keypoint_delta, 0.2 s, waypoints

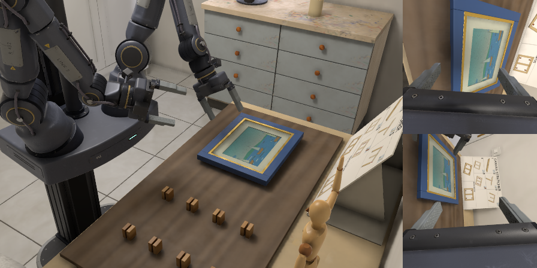R -66 574 968, 96 28 8, 29 -94 -18, 110. L 80 683 1126, 47 84 -29, 71 -55 -45, 110. Base. Camera 794, 0 56 83, 100 -1 0

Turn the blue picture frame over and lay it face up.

R501500501500496498498505499 L508489517502496498503499496 B500501500
